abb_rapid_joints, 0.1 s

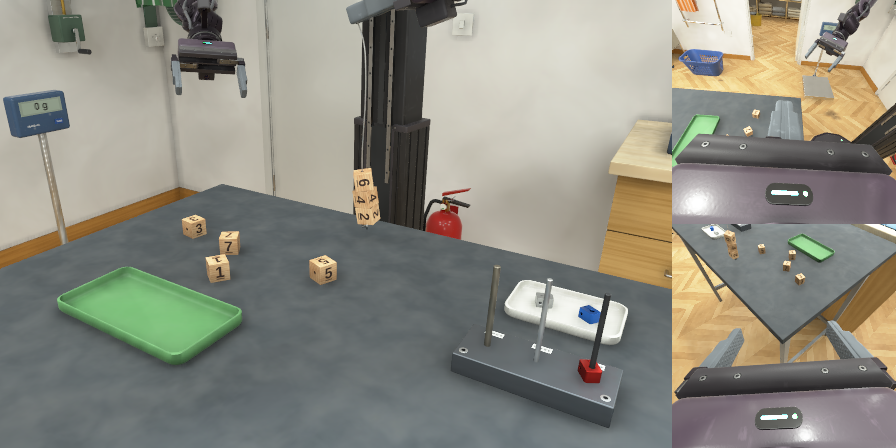R joints 8 69 -58 125 -4 -9 -144, 385 -82 166, 49 69 -53, 84 -53 10, 110. L joints 88 78 -106 78 -48 71 -154, 483 344 312, 11 -93 -35, -99 -12 0, 0. Torso joints 930. Camera 1057 781 334, -71 -59 -39, -64 77 0
T_ROB_R: MoveAbsJ [7.6,68.8,-57.5,124.9,-4.1,-9.0,-143.8], vmax, fine, tool0;
T_ROB_R: g_MoveTo 110.0;
T_ROB_L: MoveAbsJ [87.8,77.6,-105.8,78.3,-48.1,70.7,-154.5], vmax, fine, tool0;
T_ROB_L: g_MoveTo 0.0;
Set_torso [930.2];

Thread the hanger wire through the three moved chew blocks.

T_ROB_L: MoveAbsJ [89.8,77.3,-108.8,74.8,-50.7,73.4,-158.2], vmax, fine, tool0;
